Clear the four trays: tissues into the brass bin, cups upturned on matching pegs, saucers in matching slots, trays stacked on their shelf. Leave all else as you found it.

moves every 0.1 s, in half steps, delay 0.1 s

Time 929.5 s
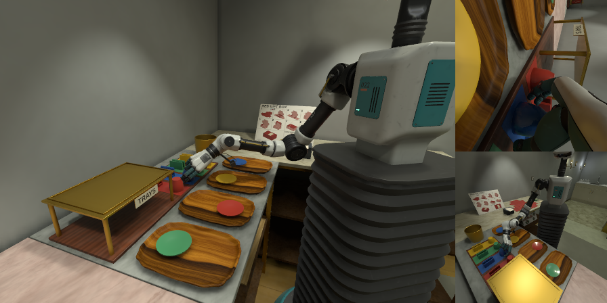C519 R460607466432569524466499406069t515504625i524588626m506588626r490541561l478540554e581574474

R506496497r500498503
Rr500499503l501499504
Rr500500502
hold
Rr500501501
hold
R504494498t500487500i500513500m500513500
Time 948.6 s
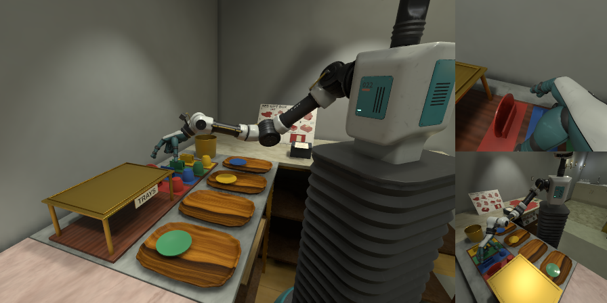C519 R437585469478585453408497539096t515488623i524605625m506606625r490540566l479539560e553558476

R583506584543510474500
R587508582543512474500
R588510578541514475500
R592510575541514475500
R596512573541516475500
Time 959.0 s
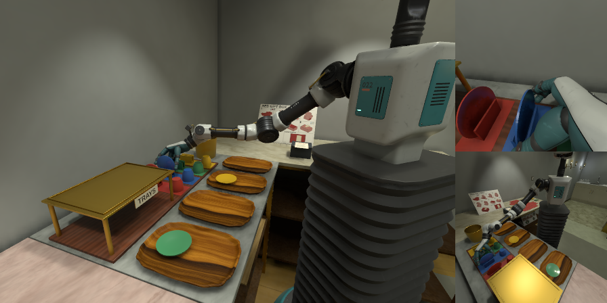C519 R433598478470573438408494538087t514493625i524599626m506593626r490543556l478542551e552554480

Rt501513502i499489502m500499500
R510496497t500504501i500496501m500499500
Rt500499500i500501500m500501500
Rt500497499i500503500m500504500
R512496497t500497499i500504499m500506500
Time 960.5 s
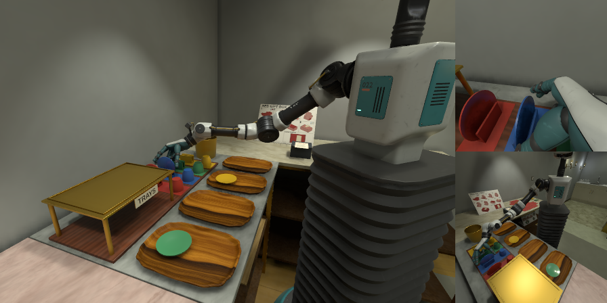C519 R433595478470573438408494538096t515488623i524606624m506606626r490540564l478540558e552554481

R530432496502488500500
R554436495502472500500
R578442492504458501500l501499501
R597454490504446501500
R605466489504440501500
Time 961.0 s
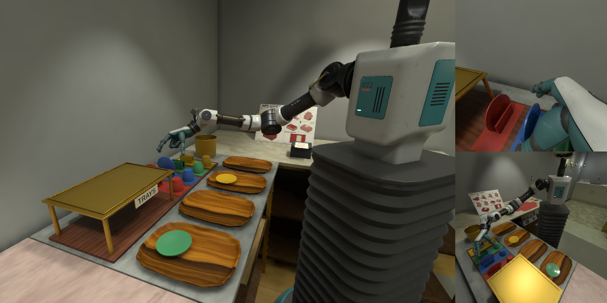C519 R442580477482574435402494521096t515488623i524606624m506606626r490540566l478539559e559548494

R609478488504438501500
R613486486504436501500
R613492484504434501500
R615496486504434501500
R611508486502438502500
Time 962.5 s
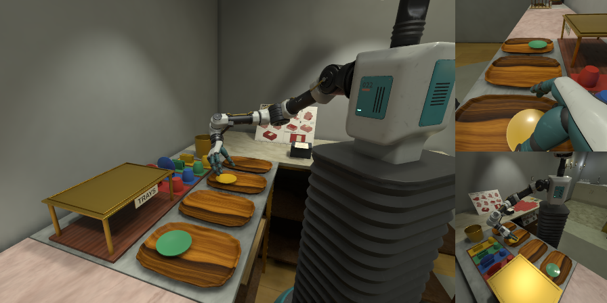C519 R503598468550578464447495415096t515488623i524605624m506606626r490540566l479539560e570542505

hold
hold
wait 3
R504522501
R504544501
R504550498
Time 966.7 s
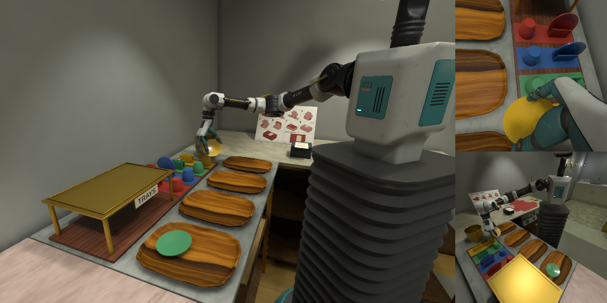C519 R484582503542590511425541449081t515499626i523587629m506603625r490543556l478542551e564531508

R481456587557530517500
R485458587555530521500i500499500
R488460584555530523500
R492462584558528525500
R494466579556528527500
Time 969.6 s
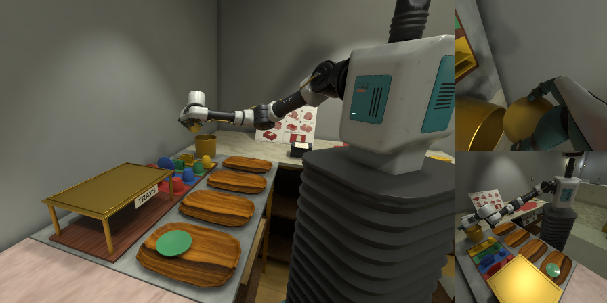C519 R456561528529561574405509530081t516498625i522587627m507602625r490543556l478542551e548542484

B526516501
B515510502
hold
R522498515
R522496511
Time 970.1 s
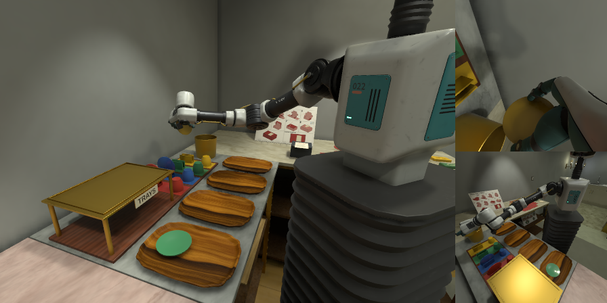C519 R448561519529561574405510530081t516498625i522587627m507602625r490543556l478542551e540540474

R517496504
Rt498514501m501485500
hold
hold
R512496500
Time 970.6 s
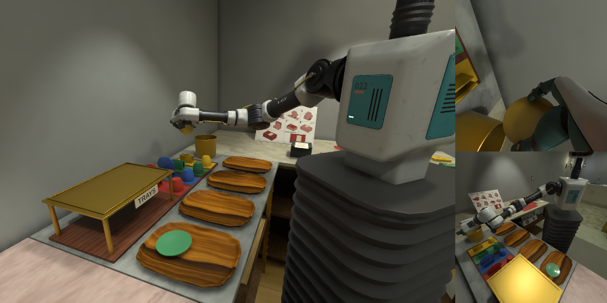C519 R449561520529561573405509529081t515498625i522587627m507602625r490543556l478542551e541540475

hold
hold
hold
R510538501
R508578499500500502500
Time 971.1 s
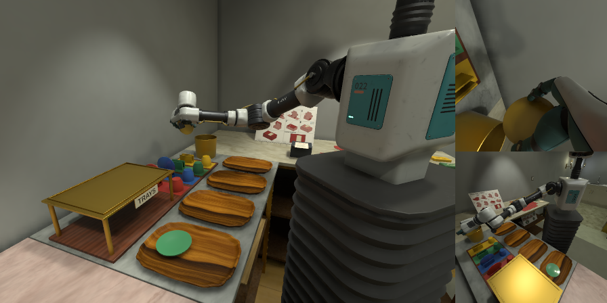C519 R449561520529561574405509529081t515498625i522587627m507602625r490543556l478542551e540540475

R508600497
R506588497
R508554497
R508518499
hold
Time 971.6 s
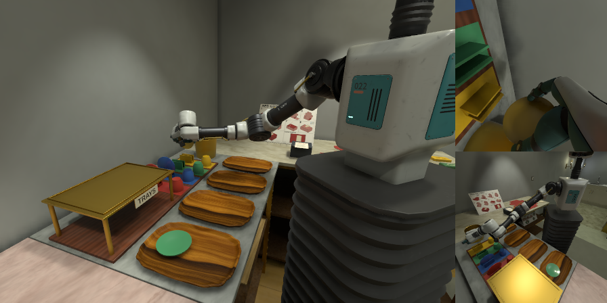C519 R448581519529561574405509529081t515498625i522587627m507602625r490543556l478542551e540550467

R510496501
R510496501500500502500t500514501
hold
hold
R510498503492500503500
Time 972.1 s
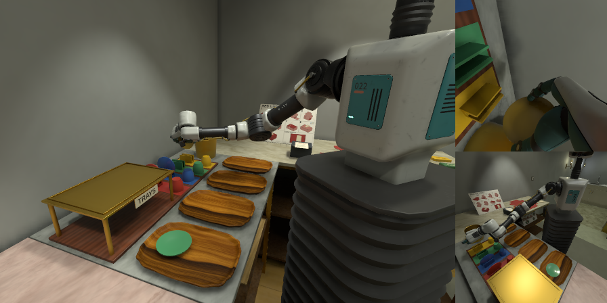C519 R448581519528562574405509529081t516498625i522587627m507602625r490543556l478542551e541550467

R510500503487498506500
R511512505489498505500
R508524503492500503500
R508532499
R508530499
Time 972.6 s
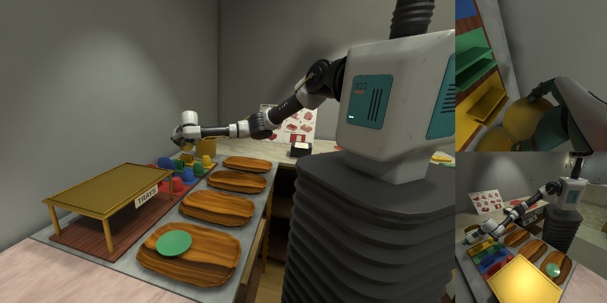C519 R448585519526568569404509527081t516498625i522587627m507602625r490543556l478542551e542549469

R510528499
R510526499
R510526499
R508528499
R508530499500500502500
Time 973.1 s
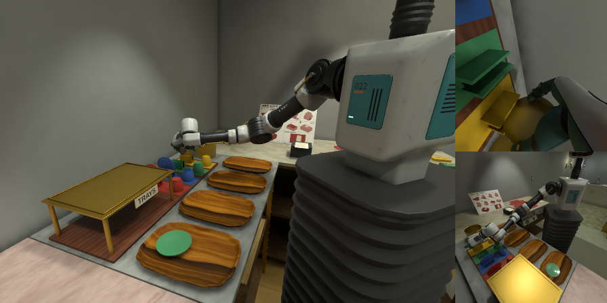C519 R448593519526568569404509527081t516498625i522587627m507602625r490543556l478542551e541552466

R508526497
R510522499
R512516500
R512506500i501496500m500486500
hold
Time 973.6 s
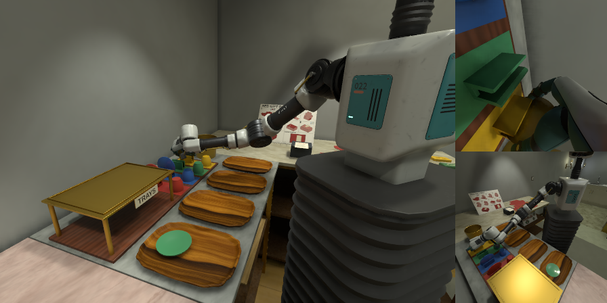C519 R448599519525568569404508527082t516498625i522589627m507602625r490543556l478542551e540555462

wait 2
Rt500507501i500498500m501493500
R512500500t500501500i499500500m500500501
Rt500498500i500502500m500502500
R510500501t500496500i500504501m500504500
Rt500493499i501511499r500499502l500499501
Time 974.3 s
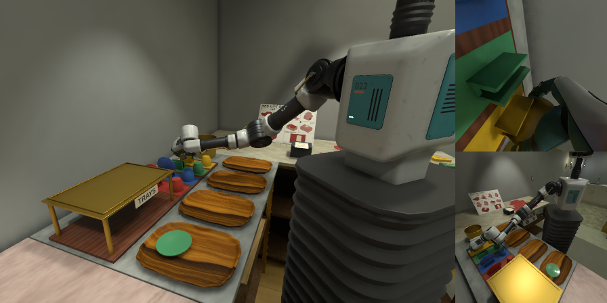C519 R448600518525568569404508527087t516496625i522591627m506604625r490543556l478542551e540555462

Rt500494498i501512498r500498506l501497503
Rt500496499r500499504l500499504
Rt500497499i500504499l500499503
Rr500499505l501499505
R508492501i500501500r500499505
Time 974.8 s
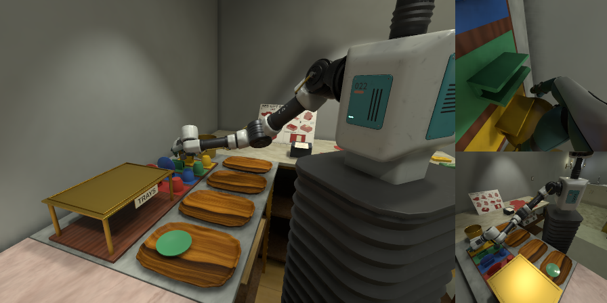C519 R448600519525568569404509527096t516488623i523605625m506607625r490541560l478540555e540555462

Rr500499504l501500504
Rr500500502
R510496499l500500501
hold
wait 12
R510486501
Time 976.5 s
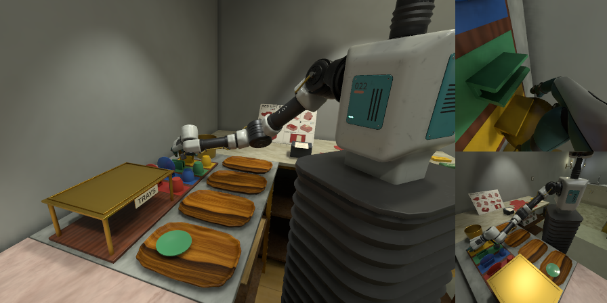C519 R448600519525568569404509527096t516488623i523604625m506607625r490540566l479539560e540555462

R510472501
R510452501
R508434499
R509420489496500500500
R509416475490498501500
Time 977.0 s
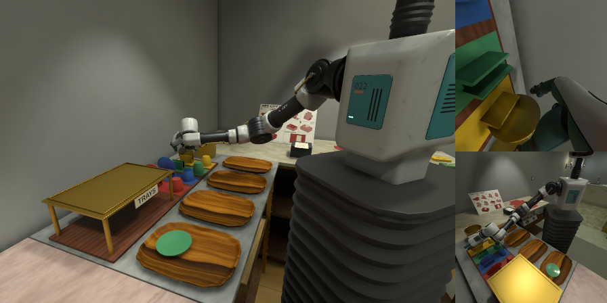C519 R448590518525568569404509527096t516488623i523604625m506607625r490540566l479539560e541552466

R507408457484496502500
R505404445480496502500
R506400435476494503500
R507404431474494501500
R509412424474494501500
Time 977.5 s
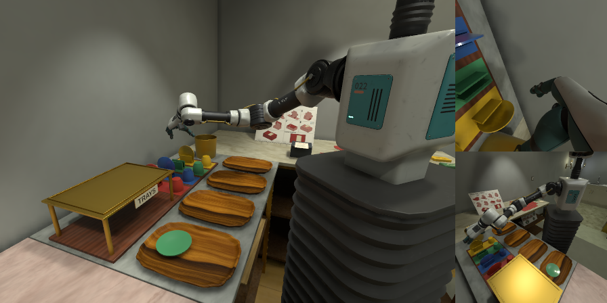C519 R447568504521578558403511520096t516488623i523604625m506607625r490540566l479539560e543540476

R508422418472494502500
R509440410470492504500
R510456404468492504500
R513474394466490504500
R512486388464490503500
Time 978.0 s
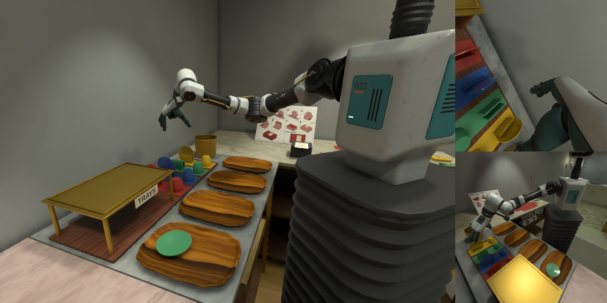C519 R446553480517591539402514510096t516488623i523604625m506607625r490540566l479539560e539533477

R512494388466490502500
R512496386466490502500
R514496385466490502500
R516498385464490503500
R520500387466492502500
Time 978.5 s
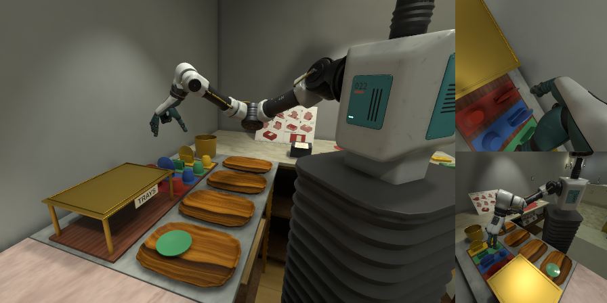C519 R447552449513598512401514496096t516488623i523604625m506607625r490540566l479539560e534539471

R524502386466492502500
R526502386468490502500
R526502386468490502500
R526504386468490502500
R528508388468492502500
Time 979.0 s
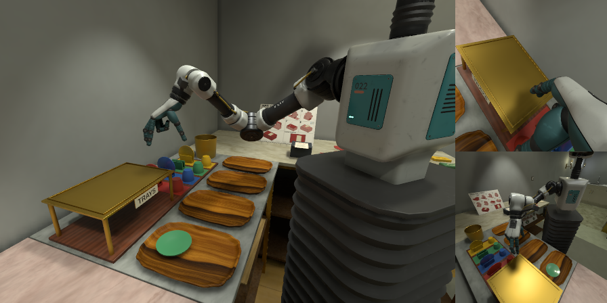C519 R452552419512598485402510485096t516488623i523604625m506607625r490540566l479539560e532548462

R529518394470492502500
R528532400470492502500
R527554412474492501500
R526572420476492501500
R527588428478494501500
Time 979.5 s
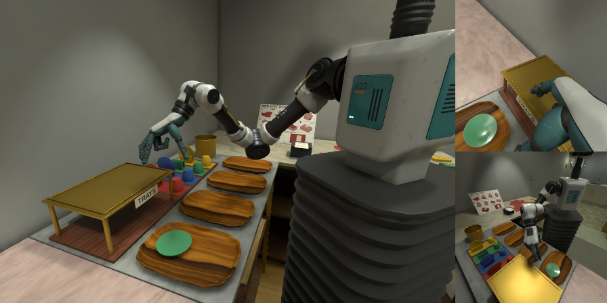C519 R458560393513592462403503476096t516488623i523604625m506607625r490540566l479539560e535562448

R528596432480494501500
R528602436480494502500
R528602436480494502500
R526600438482496502500
R525592440484496502500
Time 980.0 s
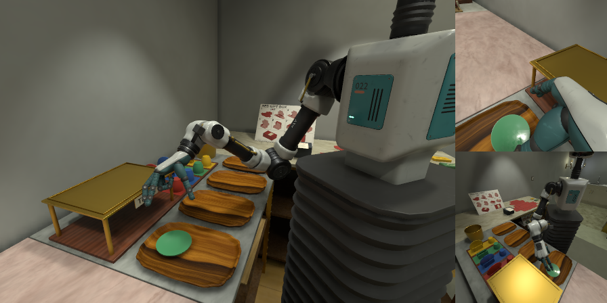C519 R464584376514583447404498471096t516488623i523604625m506607625r490540566l479539560e552577434

R521570455488496501500
R514546470492498501500
R506522485496498500500
hold
hold
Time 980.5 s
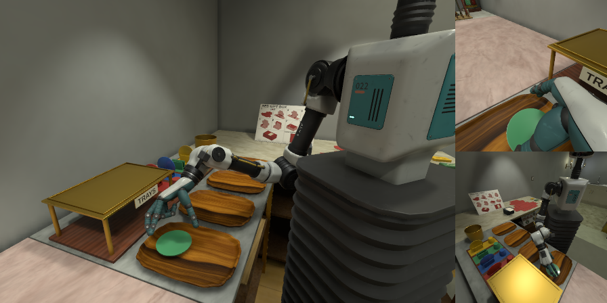C519 R468598368515579440405495469096t516488623i523604625m506607625r490540566l479539560e561582424

hold
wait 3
R506502497
hold
hold
hold
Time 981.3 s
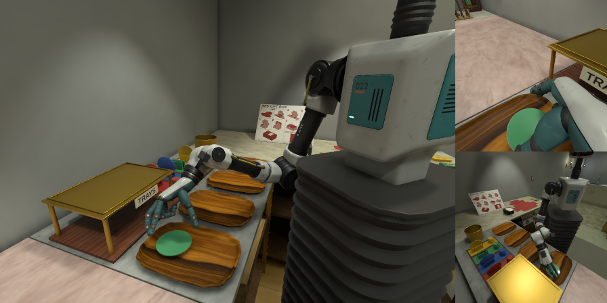C519 R468598368515579441405495469096t516488623i523604625m506607625r490540566l479539560e561582424

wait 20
R502524498
R500546496
R501554496
R502544498
R504530500
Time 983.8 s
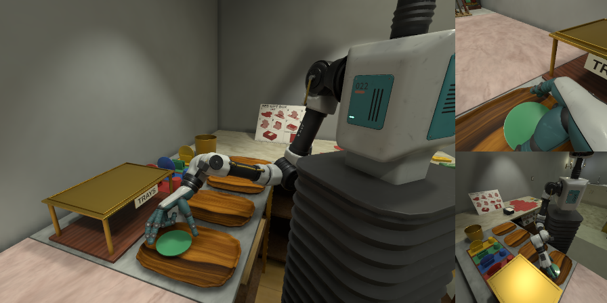C519 R467606367516579440405495468096t516488623i523604625m506607625r490540566l479539560e562582423

R504518500
R504508498
hold
hold
Rm500499500
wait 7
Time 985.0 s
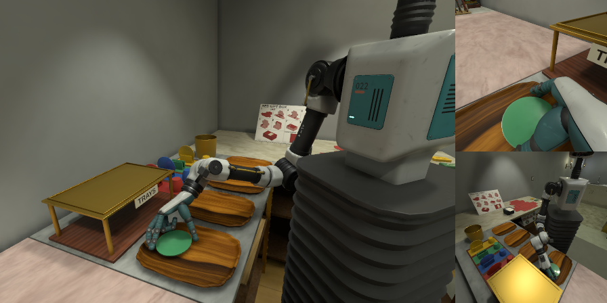C519 R467609367515579441405495469096t516488623i523604625m506606625r490540566l479539560e563582423

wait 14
R504502500t499510501i500490500m500488500
R506504501
Rt500508501i500496500m500495500
R506502499500500500500
R504502500t499512502i500498501m499493501r500500498l500500498
Rt499519502i500492501m499489501r500500497
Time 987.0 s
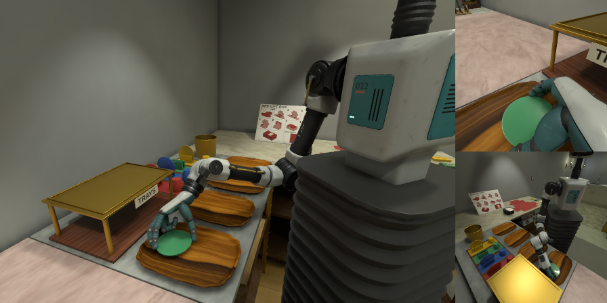C519 R468609368515579440405495468089t516495624i523597626m507600625r490540566l479539560e563582423

Rt499521502i500491501m500487500r500500497l501500497
Rt499520501i500495500m500486500r500500497
Rm500484500r500500497l501501497
Rr500500497
Rt498519501r500500497l500500498
R504498498r500500497l500500498
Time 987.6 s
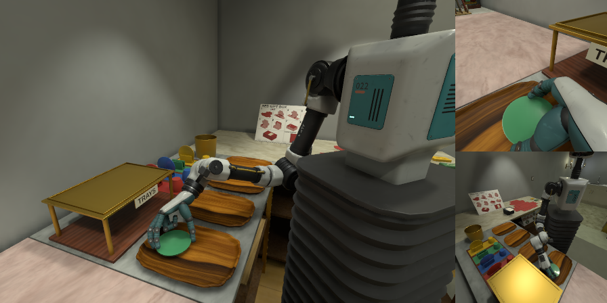C519 R468609368515579440405495469083t516498625i524591626m507601625r491540560l479540555e563582424

R504490498
R504472498
R502452500r499501499l500501499
R500434512504502501500
R498422531512504500500
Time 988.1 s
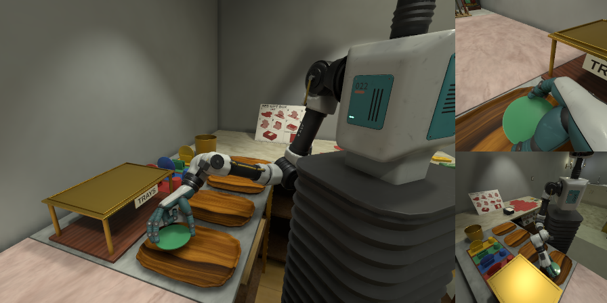C519 R467603368515579441405495469083t515498625i524591626m506601625r490540557l479540552e563582424

R494414549518506500500r500501499l500501499
R492410562522508499500
R490412566524508499500
R490412568524508501500r500502499
R489422572526510501500
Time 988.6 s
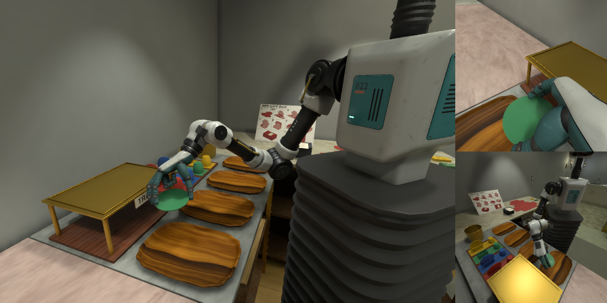C519 R465581383512588454403500475083t515498625i524591626m506601625r490542556l478542551e554577435

R488432578528510500500
R486448584530510500500
R485464591532512500500
R484478597536514499500
R482488601538514501500
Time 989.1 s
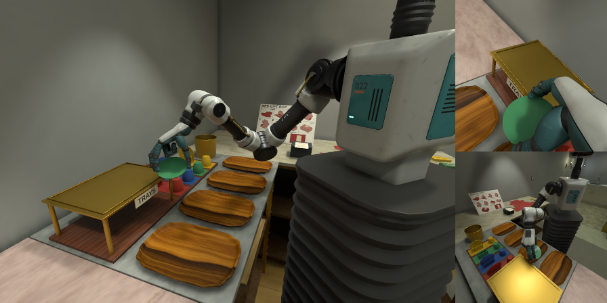C519 R460568405508597477401504485083t515498625i524591626m506601625r490543556l478542551e543565451

R483494603538514501500
R483498607538514499500
R483500607538514499500
R483500607538514501500
R483502605538514501500
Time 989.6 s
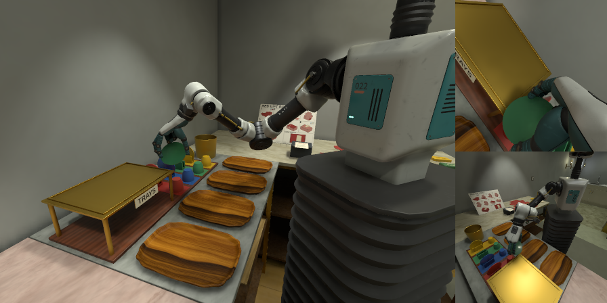C519 R454567433507599509400507499083t515498625i524591626m506601625r490543556l478542551e540557460

R481502609538514501500
R481504607538514501500
R483506607538514501500
R483514605538514501500
R483520605538514501500
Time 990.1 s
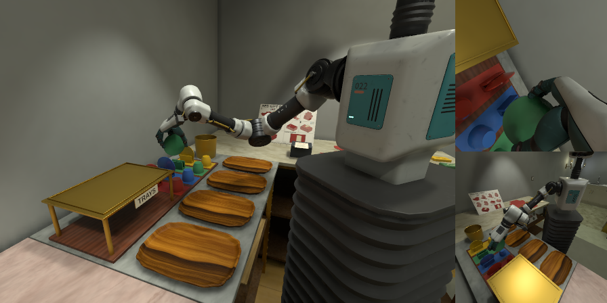C519 R448567461510591539401505513083t515498625i524591626m506601625r490543556l478542551e540554463

R485530603538514501500
R484538599536512501500
R486546595534512502500
R485550589532512502500
R489544572529510502500
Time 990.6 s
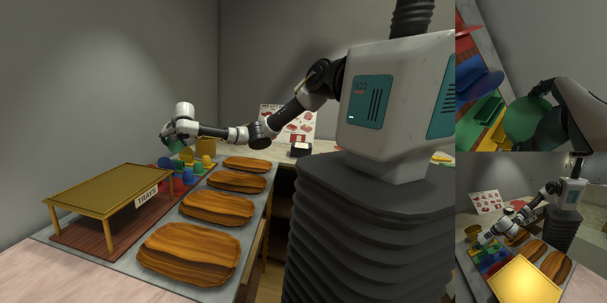C519 R443575488516575564403498525083t515498625i524591626m506601625r490543556l478542551e539556460

R494534551520506501500i498497501m501484500
R500518528512502500500
hold
R506500501502500502500
hold
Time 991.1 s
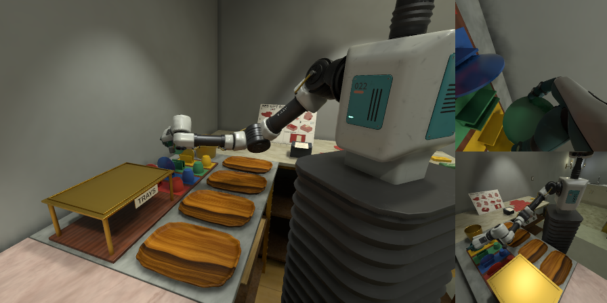C519 R441581498518567572404495529083t515498625i523591627m507601625r490543556l478542551e538558456

hold
R504510498498498502500
R503520496496496502500
R504528498
R506530499
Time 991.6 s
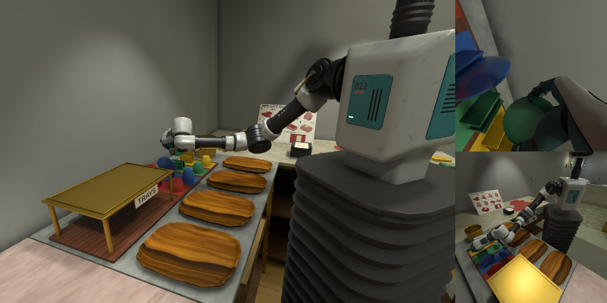C519 R440584497516568572404494527083t515498625i523591627m507601625r490543556l478542551e538559456

R506530499
R506526499
R506524499
R506524497
R505526495
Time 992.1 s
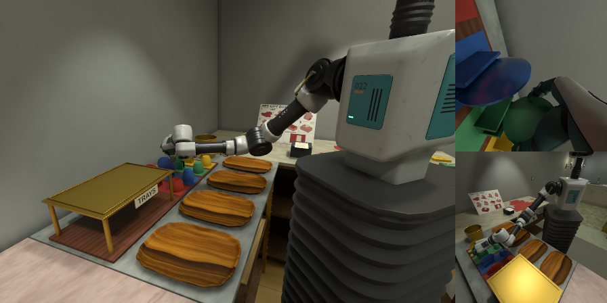C519 R440592497516568572404494527083t515498625i523591627m507601625r490543556l478542551e539561453

R505524495
R506518497
R506510497
hold
Rt498518501i500498500
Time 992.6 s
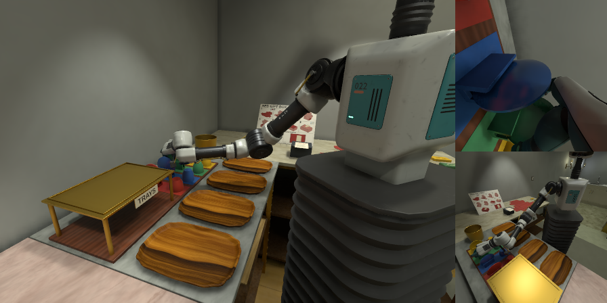C519 R440597496516568572404494527083t515498625i523591627m507601625r490543556l478542551e539563451

hold
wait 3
R506496501
hold
hold
Rt500518501
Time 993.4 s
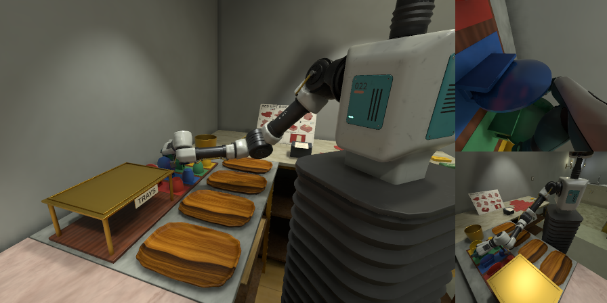C519 R440597496516568572404494527083t515498625i523591627m507601625r490543556l478542551e539563451

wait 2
R506498501t500509501i500499500m500492501
Rt499500500i500501500m500500501
R506498499t500498500i500502500m500502500
Rt500496500i500504501m500503500
Rt500492498i500509499m500504499r500499502l500499501
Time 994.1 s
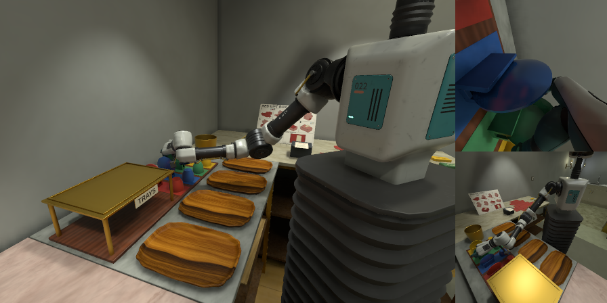C519 R440597496516568572404494527088t515495624i524593627m507603625r490543556l478542551e539563451

Rt500493498i500509498m500503500r500497503l500499504
Rt500495499i500507498r500498506l500499503
Ri500507498m499500500r500499504l501499505
hold
Ri500502499r500500502l501499504
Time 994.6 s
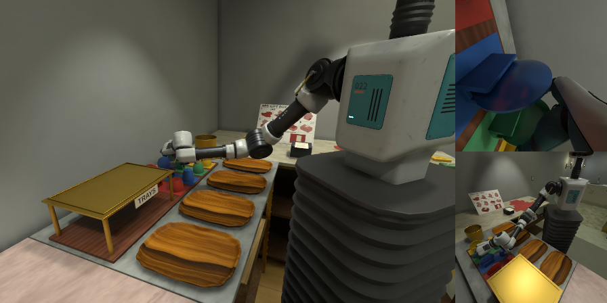C519 R440597496516568572404494527096t515487623i524604625m506607625r490540562l478540556e539563451

R508494501r500500502l500500502
R508488501r500500502
R506474501r500500502l500500501
R506458499r500500502
R506448499r500500502
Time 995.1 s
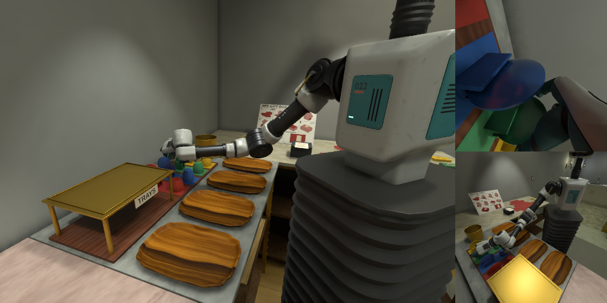C519 R440594496516568572404494527096t515487623i523601626m506606625r490540565l479539559e539562452

R506444501
R506452501
R506464501
R506480501
R506490501
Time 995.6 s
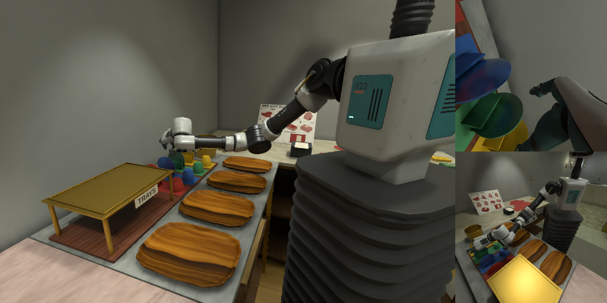C519 R440583496516568572404494527096t515487623i523601626m506606625r490540566l479539560e538559455

hold
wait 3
Rr500499505l500499501
Ri499505498m499500500r499501525l501497513
Ri498505498m498500500r497527549l499509538
Rr497559547l494542546
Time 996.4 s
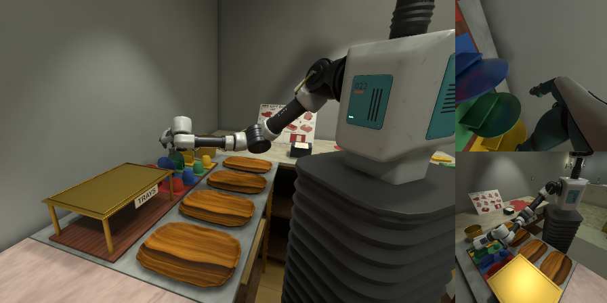C519 R440583497516568572404494527096t515487623i523601626m506606625r490538576l479537564e538559456

Rr499557526l491562527
Ri500504499r500533506l495549504
Rr500514498l500523494
Rr500509498l500510495
R507488489496506502500t500512501i500494501m500488500r500494498l500497501
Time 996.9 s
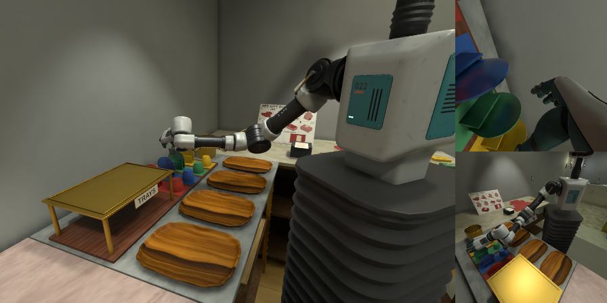C519 R440583497516568572404494527096t515487623i521605624m504606625r488601623l472599605e538559456

R504472471491518507500i500492501
R499458448483532512500t500507501i500493501m500495500r500496500l500496502
R498458424476546517500t500502500i500495500m500498500r500498500
R499466409470556520500t500505500i500498500m500498500
R498480402469560522500t500501500i500498500m500498500
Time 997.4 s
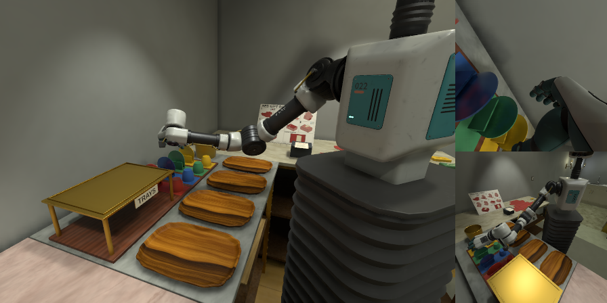C519 R440577487524577560412491546083t515498624i521596626m504596625r488597622l472595607e530559447

R500494403469560522500
R502506403469562522500
R503514411470556520500
R503520425476546515500
R504520449483532510500
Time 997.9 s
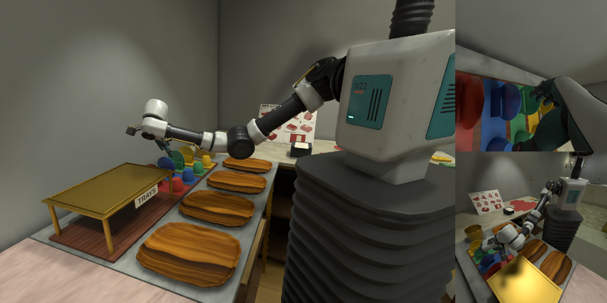C519 R438576461529593521448496586080t515499624i521594626m504594625r488595621l472596607e518554427

R505510477493516505500
R505502493
hold
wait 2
R506500501
hold
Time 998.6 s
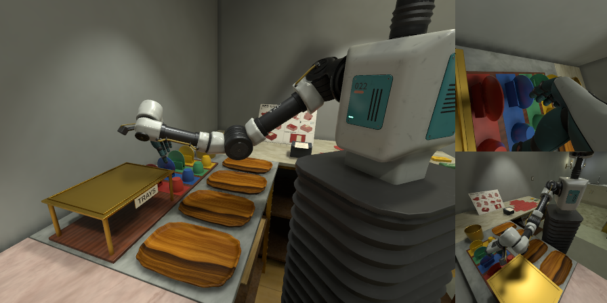C519 R438579454527596510461501592080t515499624i521594626m504594625r488595621l472596607e516553423

hold
R506500499
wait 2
B500501499
B500506495
B499512490
B499519485
